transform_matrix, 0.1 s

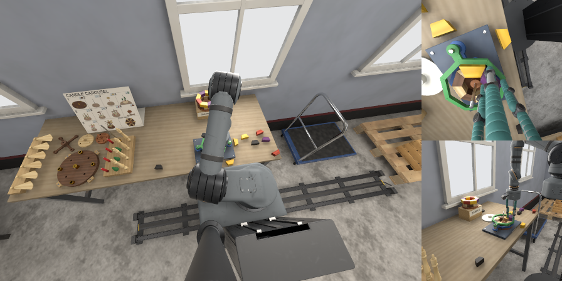R 358 52 104, -1 0 -100, -92 -39 1, 40. Base. Camera 3 159 940, 46 -7 -89, -16 -99 0
matrix: 0.386 -0.923 -0.006 0.358 -0.923 -0.386 0.000 0.052 -0.002 0.006 -1.000 0.104; gripper: 0.040
base: 0.000 0.000 0.000

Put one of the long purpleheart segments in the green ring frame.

matrix: 0.386 -0.923 -0.006 0.356 -0.923 -0.386 -0.001 0.050 -0.002 0.006 -1.000 0.099; gripper: 0.031
